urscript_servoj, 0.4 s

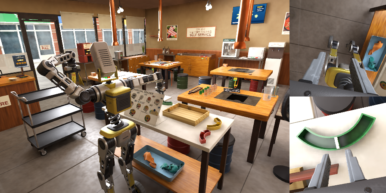R joints 74 113 -102 68 94 -54 45, 119 -784 111, 2 -31 -95, -100 -5 0, 29. L joints -25 144 67 105 142 -97 61, 313 140 456, 0 0 -100, 0 -100 0, 46. Torso joints 475. Base. Camera -1083 805 798, 64 -69 -33, -74 -67 -3
servoj([1.2847, 1.9738, -1.7795, 1.1862, 1.6332, -0.9430, 0.7826]) # right
rq_move(189) # right
servoj([-0.4446, 2.5084, 1.1710, 1.8304, 2.4848, -1.6934, 1.0726]) # left
rq_move(149) # left
set_torso([0.475])
set_base([0.000, 0.000, 0.0000])

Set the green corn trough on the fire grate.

servoj([1.3478, 1.8482, -1.9941, 1.0048, 1.7783, -0.8310, 0.6883]) # right
set_base([0.000, 0.000, -0.0002])
